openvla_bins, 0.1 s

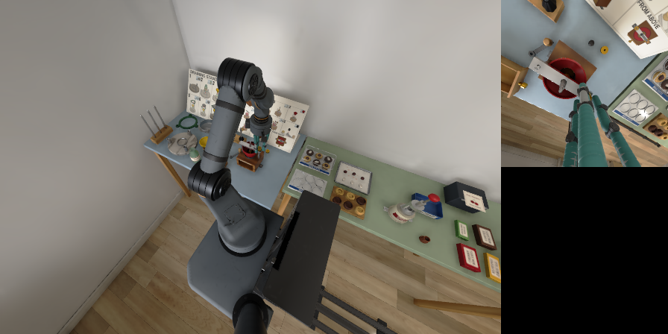R 47 -102 901, 0 56 83, 64 -64 43, 32. Camera 847, 0 -56 -83

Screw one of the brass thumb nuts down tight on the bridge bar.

128 128 128 128 153 164 32
